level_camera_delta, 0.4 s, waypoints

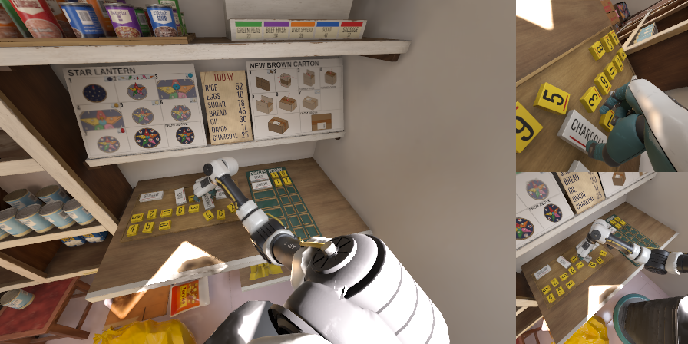R -241 602 524, -15 94 29, -92 -3 -38, 27, tips 15 18 124, 15 77 125, 6 44 74, -10 41 66, -21 39 60. Base. Head -45 40. Camera 660, 0 65 76, 100 0 0

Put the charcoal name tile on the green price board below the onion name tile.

R498516518501496499504t500497500i500502500m500500500r500500500l500500500 B500500500
